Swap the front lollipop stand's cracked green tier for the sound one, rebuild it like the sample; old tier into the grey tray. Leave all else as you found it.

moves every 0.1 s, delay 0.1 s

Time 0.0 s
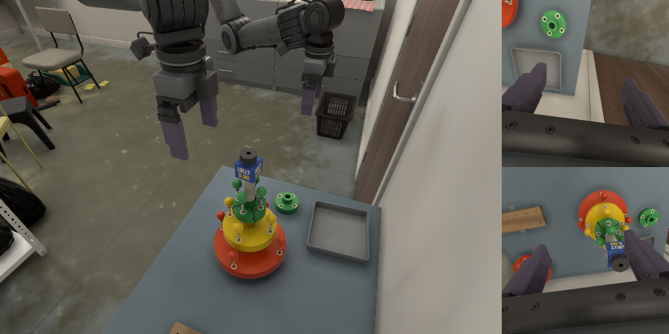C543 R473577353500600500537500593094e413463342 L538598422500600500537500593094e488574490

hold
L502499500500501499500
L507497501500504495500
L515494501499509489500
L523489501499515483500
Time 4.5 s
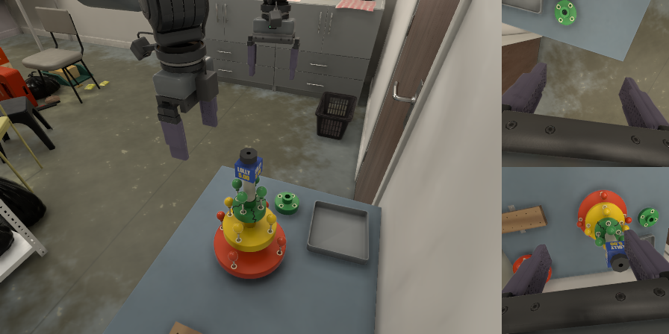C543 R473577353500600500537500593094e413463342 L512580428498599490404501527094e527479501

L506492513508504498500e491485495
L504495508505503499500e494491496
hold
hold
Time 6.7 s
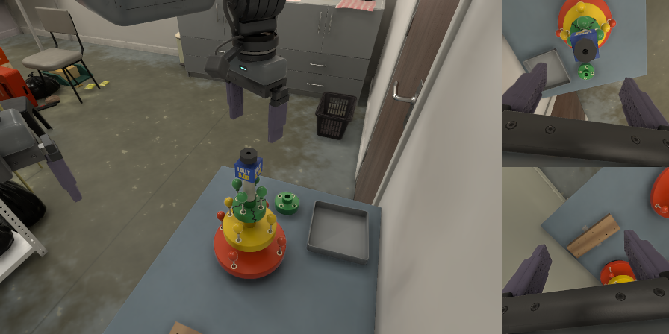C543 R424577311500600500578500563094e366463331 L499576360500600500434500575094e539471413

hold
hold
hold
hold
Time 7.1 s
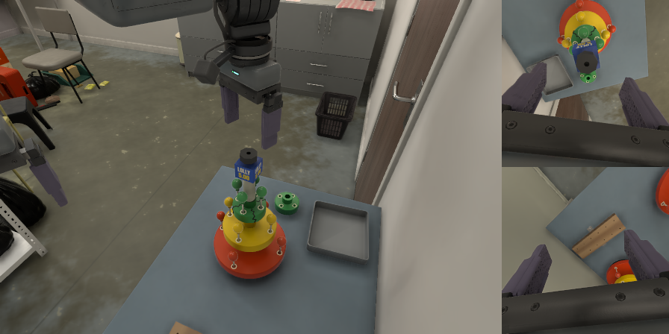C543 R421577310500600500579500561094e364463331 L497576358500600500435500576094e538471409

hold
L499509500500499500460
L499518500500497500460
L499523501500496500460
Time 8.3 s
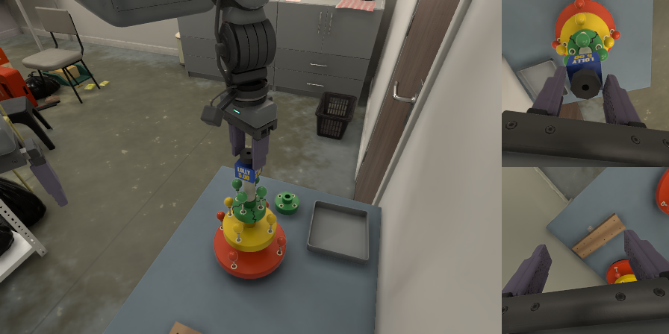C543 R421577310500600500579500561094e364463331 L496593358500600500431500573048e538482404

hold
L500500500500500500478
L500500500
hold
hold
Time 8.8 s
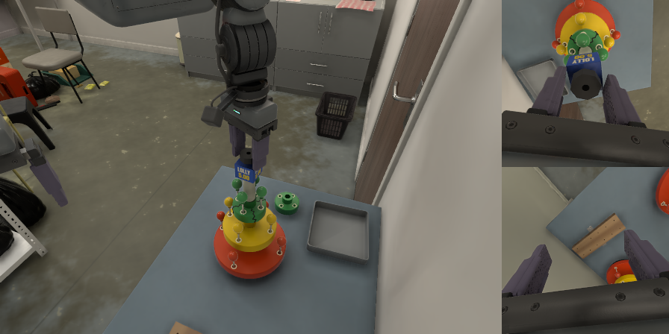C543 R421577310500600500579500561094e364463331 L496593358500600500431500573047e538482404

hold
hold
L500500500500496500500
L500500500500479500492
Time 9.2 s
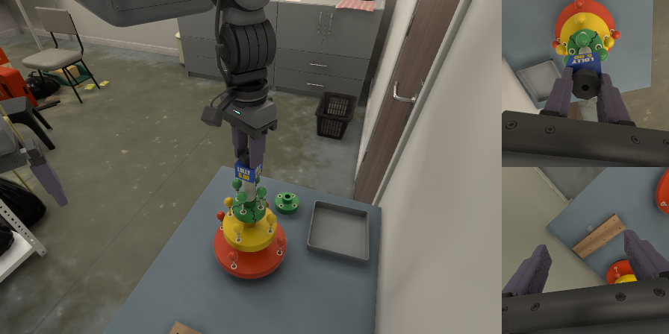C543 R421577310500600500579500561094e364463331 L496593358500600500430500571033e538483404

L500499500500460500500
L500499500500450500500
L500499500500449500500e506511501
L500499500500449500500
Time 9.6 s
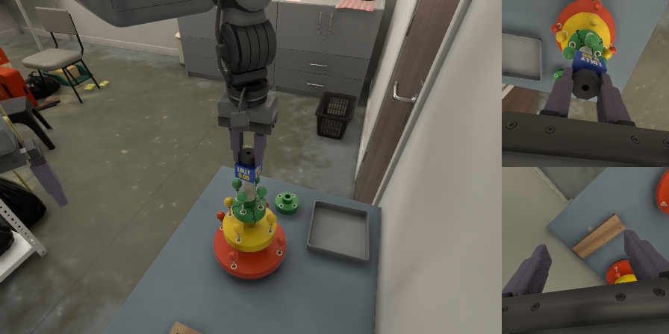C543 R421577310500600500579500561094e364463331 L496593358500600500402500521033e541487404

L500499500500449500500
L500499500500450500500
L500499500500450500500
L500499500500449500500e502508500
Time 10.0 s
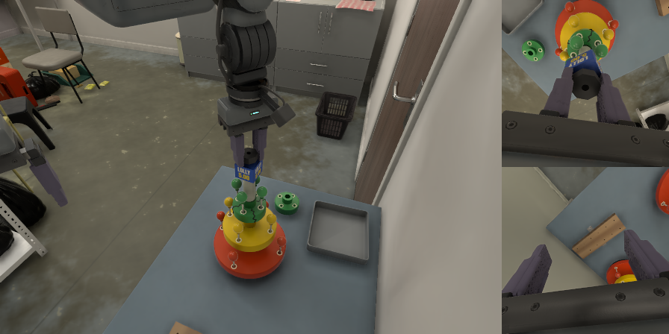C543 R421577310500600500579500561094e364463331 L496593358500600500421500439033e544494405

L500499500500449500500e498498499
L500499500500450500500
L500499500500450500500e499497500
L500499500500450500500
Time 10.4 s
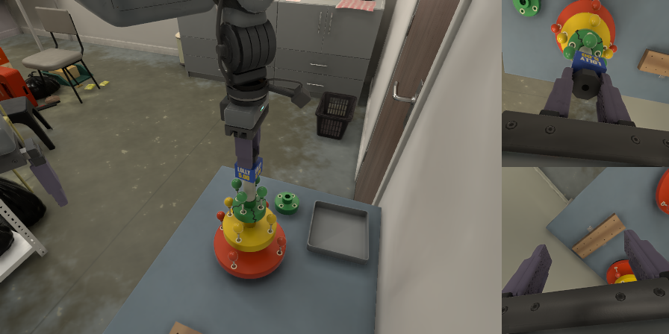C543 R421577310500600500579500561094e364463331 L496593358500600500486500401033e544494405

L500499500500450500500e500499500
L500499500500449500500e499496500
L500499500500449500500e500499500
L500498500500450500500e500500500
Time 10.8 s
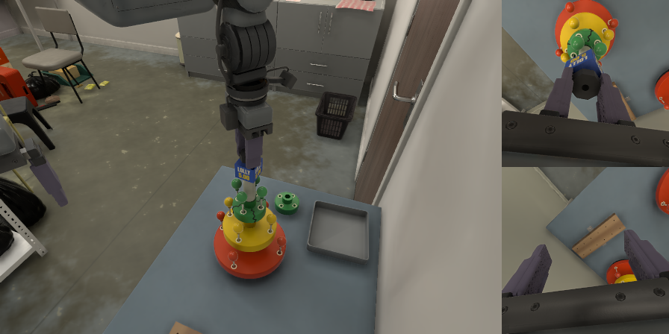C543 R421577310500600500579500561094e364463331 L496593358500600500559500419033e544494405

L500498500500450500500e500501500
L500498500500450500500e499497500
L500498500500449500500e500500500
L500498500500449500500
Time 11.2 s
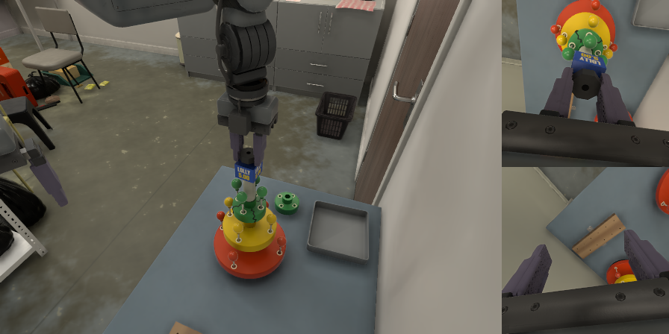C543 R421577310500600500579500561094e364463331 L496593358500600500598500482033e544495405

L500498500500453500500e505509502
L500498500500471500500
hold
hold
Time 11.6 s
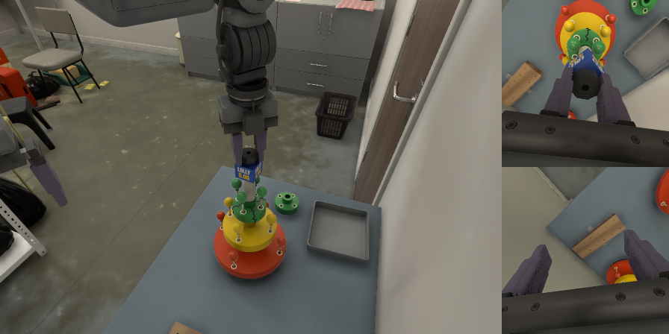C543 R421577310500600500579500561094e364463331 L496593358500600500596500527033e545498405

hold
L500498500500500500511
hold
hold
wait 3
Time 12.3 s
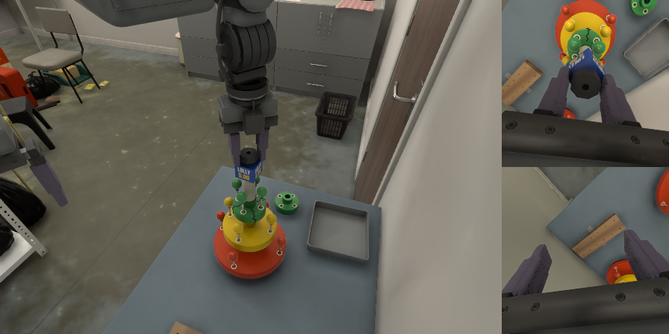C543 R421577310500600500579500561094e364463331 L496592358500600500596500527044e545497405

L500501500500512500500
L500501500500533500500
L500500500500547500500e496488499
L500500500500550500500
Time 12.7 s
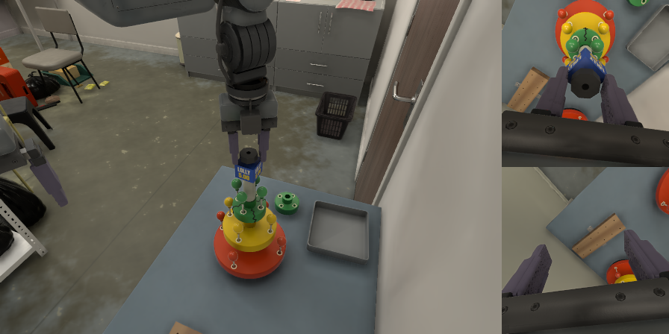C543 R421577310500600500579500561094e364463331 L496592358500600500600500504044e545496405

L500500500500551500500e494485499
L500500500500551500500
L500500500500551500500
L500500500500552500500e493485499
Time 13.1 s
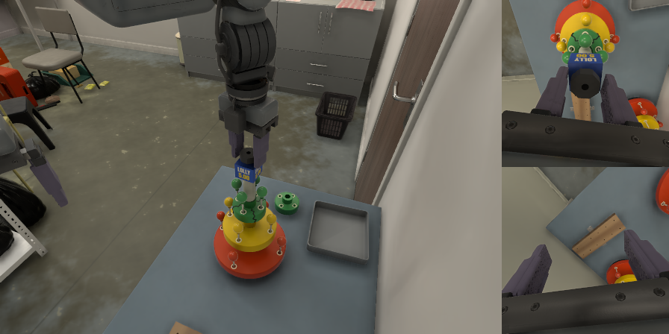C543 R421577310500600500579500561094e364463331 L496592358500600500574500433044e543490405

L500500500500551500500
L500500500500551500500e491484499
L500500500500552500500
L500499500500551500500
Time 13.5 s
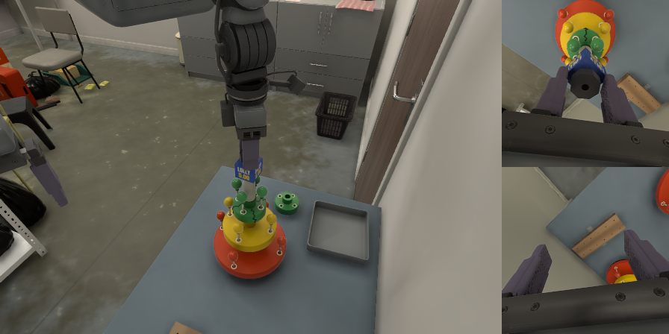C543 R421577310500600500579500561094e364463331 L496593358500600500495500400044e538482404

L501500500500551500500e489485499
L500500500500551500500
L500500500500551500500
L500500500500551500500e487486499
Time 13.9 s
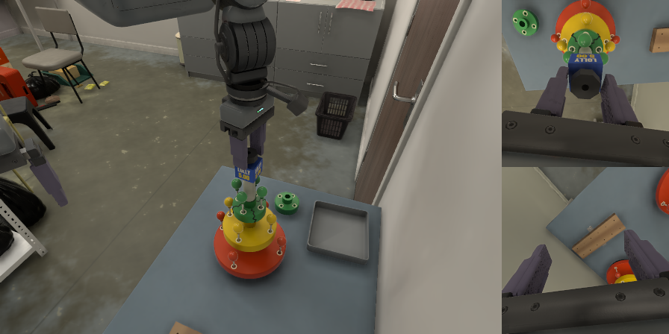C543 R421577310500600500579500561094e364463331 L496593358500600500426500433044e533476403

L500500500500551500500
L500500500500551500500e495494500
L500500500500551500500e500500500
L500500500500551500500e500500500
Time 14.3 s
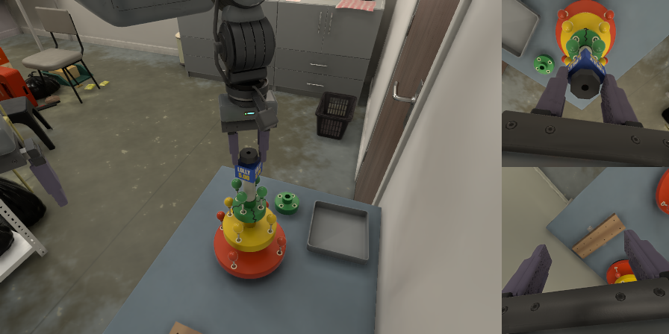C543 R421577310500600500579500561094e364463331 L496593358500600500400500495044e530473403

L500500500500552500500e501501500
L500500500500552500500e500500500
L500500500500551500500e501501500
L500500500500551500500e501501500
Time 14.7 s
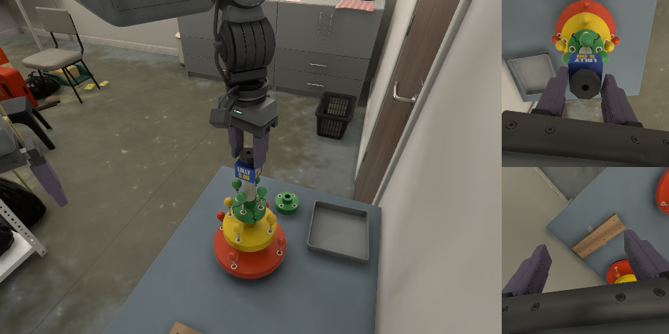C543 R421577310500600500579500561094e364463331 L496593358500600500426501567044e530473403

L500500500500551500500e500500500
L500500500501551500500e501501500
L500500500501552500500e499500500
L500500500500552500500e500500500
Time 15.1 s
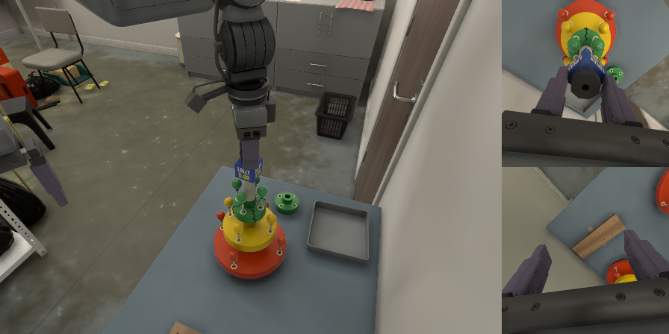C543 R421577310500600500579500561094e364463331 L496593358500600500505500600044e530473403

L500500500500540500500
L500500500500518500500
L500500500500504500500
hold
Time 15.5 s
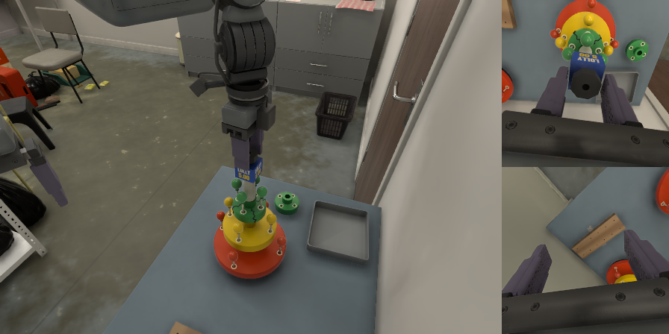C543 R421577310500600500579500561094e364463331 L496593358500600500549500587044e530472403

L500500500
L500500500500500500482
hold
hold
hold
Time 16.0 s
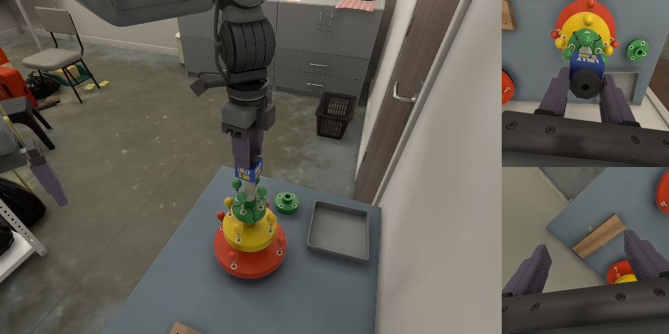C543 R421577310500600500579500561094e364463331 L496593358500600500549500587033e530472403

hold
hold
L500500500500488500500
L500500500500467500500
L500500500500453500500
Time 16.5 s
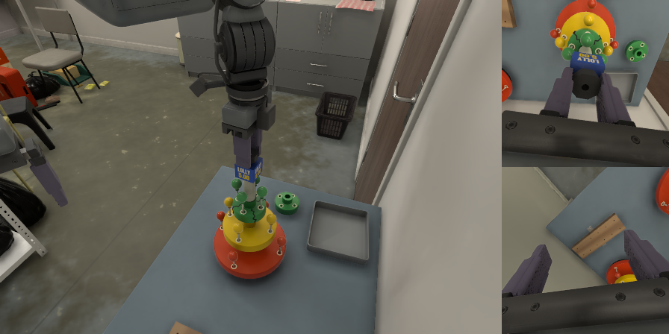C543 R421577310500600500579500561094e364463331 L496593358500600500543500591033e530473403

L500500500500449500500
L500500500500449500500
L500500500500449500500
L500500500500449500500
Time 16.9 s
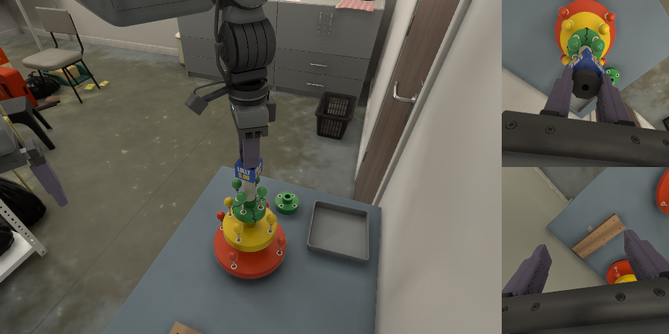C543 R421577310500600500579500561094e364463331 L496593358500600500470500595033e536479404

L500500500500449500500
L500500500500449500500
L500500500500448500500e507513501
L500500500500448500500
